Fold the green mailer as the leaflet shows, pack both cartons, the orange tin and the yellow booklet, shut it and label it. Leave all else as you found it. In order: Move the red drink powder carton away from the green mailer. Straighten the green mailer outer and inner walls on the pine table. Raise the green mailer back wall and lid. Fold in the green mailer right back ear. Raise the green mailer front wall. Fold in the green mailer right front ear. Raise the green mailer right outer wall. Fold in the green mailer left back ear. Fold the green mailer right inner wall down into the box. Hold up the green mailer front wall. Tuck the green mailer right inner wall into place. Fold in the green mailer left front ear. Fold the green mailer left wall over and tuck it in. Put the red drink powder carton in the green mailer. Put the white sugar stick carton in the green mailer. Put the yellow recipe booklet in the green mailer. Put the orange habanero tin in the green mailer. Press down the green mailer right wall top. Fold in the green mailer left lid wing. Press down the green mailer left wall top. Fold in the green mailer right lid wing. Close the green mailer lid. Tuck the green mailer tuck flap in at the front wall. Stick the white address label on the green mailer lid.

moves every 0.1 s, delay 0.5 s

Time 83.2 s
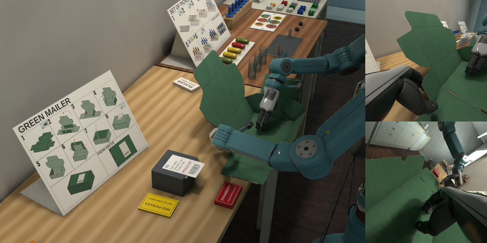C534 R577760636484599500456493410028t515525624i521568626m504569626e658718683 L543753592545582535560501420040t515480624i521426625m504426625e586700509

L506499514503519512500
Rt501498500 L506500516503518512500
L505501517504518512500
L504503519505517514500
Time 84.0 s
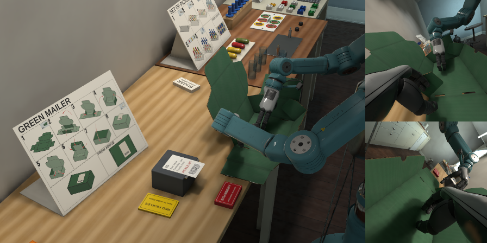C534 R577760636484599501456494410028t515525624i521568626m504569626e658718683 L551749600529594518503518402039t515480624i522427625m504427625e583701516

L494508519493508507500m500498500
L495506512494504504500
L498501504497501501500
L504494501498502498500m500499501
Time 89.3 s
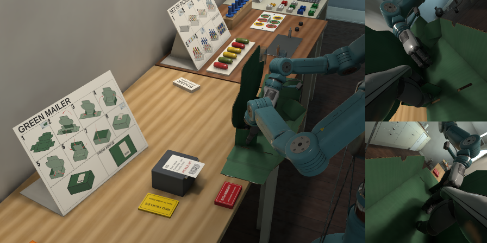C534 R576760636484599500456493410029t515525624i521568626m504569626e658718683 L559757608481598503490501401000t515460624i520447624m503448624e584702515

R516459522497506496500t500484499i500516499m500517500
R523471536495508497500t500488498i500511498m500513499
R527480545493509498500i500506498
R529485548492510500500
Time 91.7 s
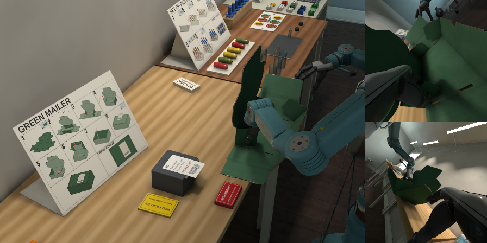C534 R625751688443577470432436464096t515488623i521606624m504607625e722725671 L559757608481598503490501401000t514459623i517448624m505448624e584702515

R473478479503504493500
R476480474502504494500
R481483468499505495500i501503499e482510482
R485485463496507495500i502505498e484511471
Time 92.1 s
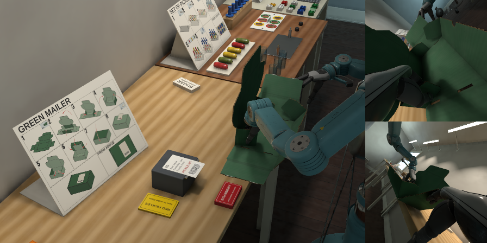C534 R618752674443577472431436466096t515488623i521606624m504607625e721728664 L559757608481598503490501401000t514459623i517448624m505448624e584702515

R487487459494508494500i503507498e488508471
R490489459493508494500i504510497m502502499e493504479
R500498468491501496500i504513496m502503499e505498501
R508508477489493498500i505513495m503503499e512495516
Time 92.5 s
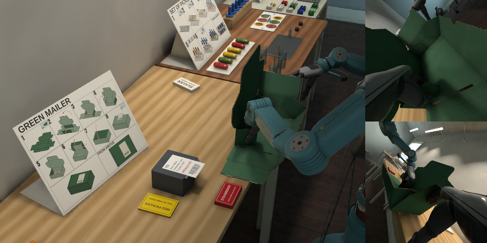C534 R608744666450584479423445468096t515488623i520602625m504606625e716729665 L559757608481598503490501401000t514460623i517448624m505449624e584701515

R507513482490494498500i505512495 Lm500504498
R501511482492499498500i506513495m503503500
R494508480496506498500i507514495e500502477
R488506481500510496500e494503469
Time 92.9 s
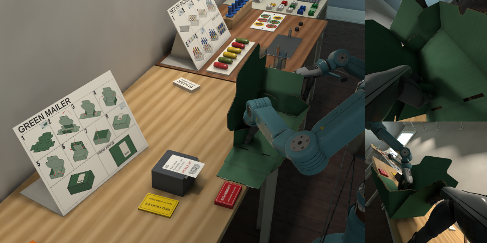C534 R604738652453585478416449484096t515488623i519599626m502605626e712732654 L558756607480598503491501400000t517462624i517449623m505452623e584701515

R482504484501510492500i508514494e480506470
R477504488501507488500m503501499e467509478
R473505492501504484500i509508497e456512490
R472505494501502482500i512505498e449512501
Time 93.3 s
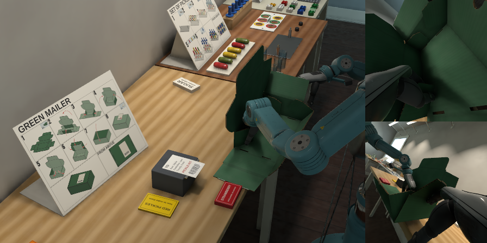C534 R607741645453581465416447491096t515488623i517601625m504606625e718730655 L558757607480598502491500400000t517463624i517450623m505453622e584701514

R472506493501501480500i512502499m500499500e446510509
R474506492501499480500i513499501m499498501e447507513
R481505490501497485500i514497502e460503511
R489505487i514495503
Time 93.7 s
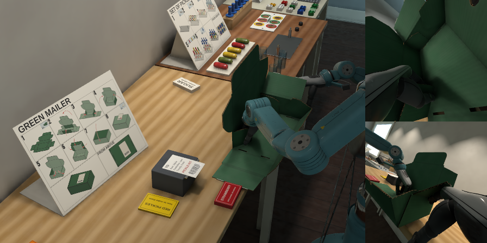C534 R603741642452583471412452509096t515488623i516610622m505608625e714731644 L557756607479598502491500400000t516464625i517450623m505453622e583701514

Ri515493503m500499500
Ri513491504
Ri513489505
Ri513487505
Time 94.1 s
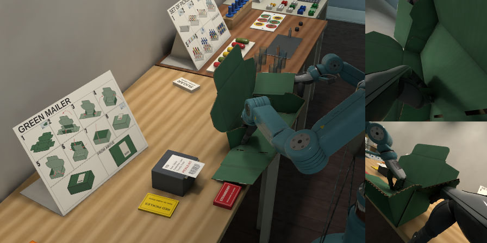C534 R594742645466590472406470519096t515488623i516614620m504608625e698735645 L555755607478598501492499400000t513466625i517451623m505453622e583700514

Ri513485506
Ri512486505
Ri512487504
R499508491i511487504
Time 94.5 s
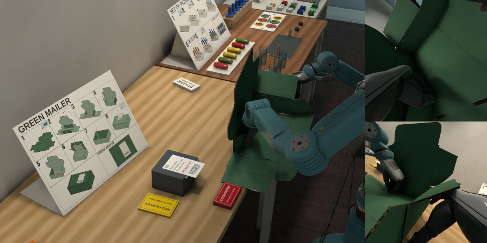C534 R592742644469591473406474520096t515488623i519615620m504607625e695735646 L557758606480598501491499400000t518466625i518452622m505454622e584701514

R501508496i511486504e494501519
R503508502e498500532
R505507507501494495500i509488503e500498537
R507506511e503496535
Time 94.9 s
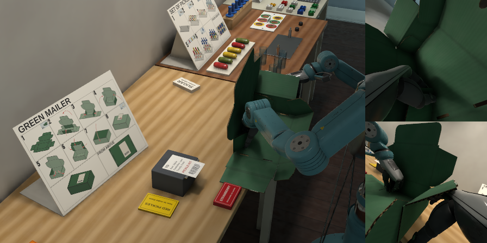C534 R592741645469591473406473520096t515488623i521609623m504607625e695735646 L557758606480598501491499400000t519467625i518453622m505454621e584701514

R509506516i503496501e507496529
R512507521i501500500
R514507523i499506499 Li502514493
R516506524i498507498 Lt501472487i502517492
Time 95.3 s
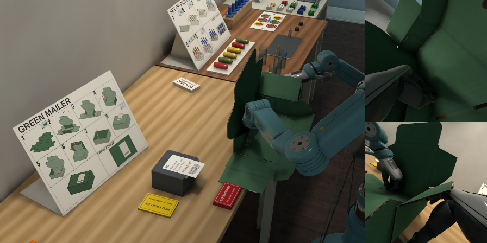C534 R593742646470591473405474519096t515488623i525603625m504607625e696735651 L557758606481598501491499400000t518467625i518453622m505454621e584701514

R518505527i497507498
R521504529i497506498 Lm499506497
R523501532i495507498
R525500533i495505498
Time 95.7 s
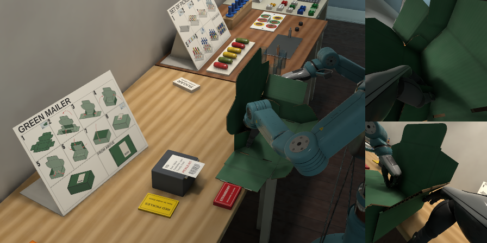C534 R597744653473592473404477516096t515488623i530595627m504607625e700733663 L559759607482598501490500400000t518462624i517449623m505453622e584702515

R526499533
R523499529e524484514 Lt502472487i498518490m501506496
R513499517
hold
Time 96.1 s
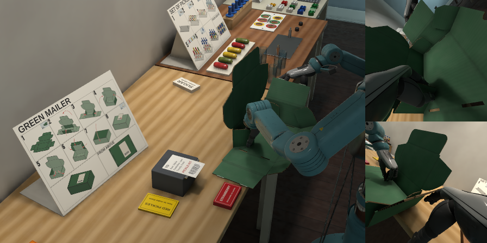C534 R605746664474593473404477514096t515488623i526600626m504607625e709730671 L559759607482598502490500400000t518462624i522449624m505451623e584702515

hold
hold
hold
Lt503473488m502507497
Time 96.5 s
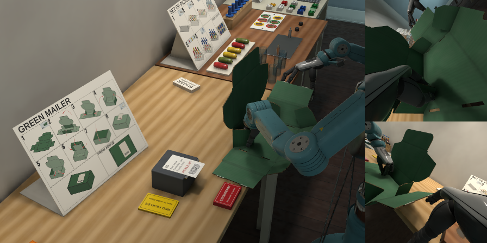C534 R616745678474593472404477514096t515488623i521602626m504607625e721722679 L559759608482598502490500400000t517462624i521449624m503452623e584702515

R500501499
hold
hold
R510507493494500507500
R520513486488500515500
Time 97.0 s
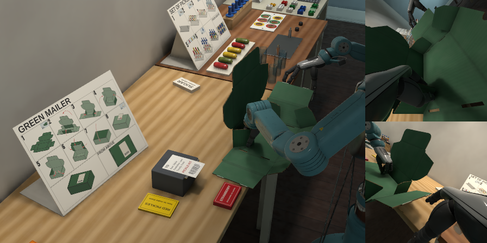C534 R617745679474593473404478514096t515488623i521601626m504607625e722722680 L559759608482598502490500401000t517462624i520450624m503452623e584702515

R525515483485500518500e541483479
R523516484485501517500e530489474
R520517484486501517500e517500462
R517515481487500517500
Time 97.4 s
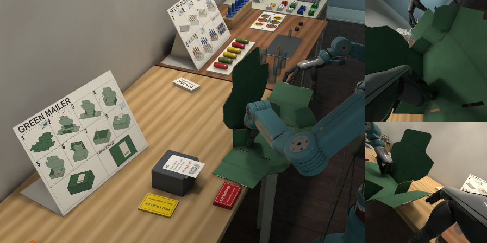C534 R617745678473592472404476514096t515488623i521601626m504607625e722722679 L559759608482598502490500401000t518462624i520450624m506452623e584702515

R509512476489498517500
R500509473492497516500 Lt504473488i500518490
R493503473496496513500e487511479
R489497475498497509500e493505495
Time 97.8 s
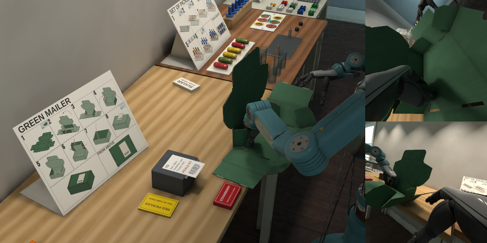C534 R626751671452575454412457522096t515488623i521601626m504607625e736717670 L559759608482598502490500401000t518462624i520450623m506452623e584702515

R489491478500499505500e500500501
R489488480501500503500e502498498
R490488480i500505498
R490490480500500502500i500506498
